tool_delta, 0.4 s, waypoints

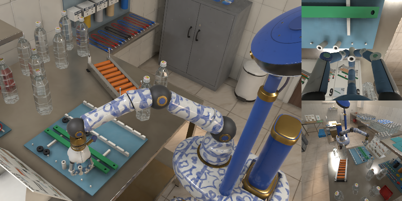R -197 1107 797, -1 100 0, 43 1 -90, 12, tips 0 -14 145, 12 7 144, -12 7 144. Base. Camera 1200, 6 66 75, 100 -9 0

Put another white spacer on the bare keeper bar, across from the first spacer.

R507504379500500487488t500518490i477486483m521488486 B500500500
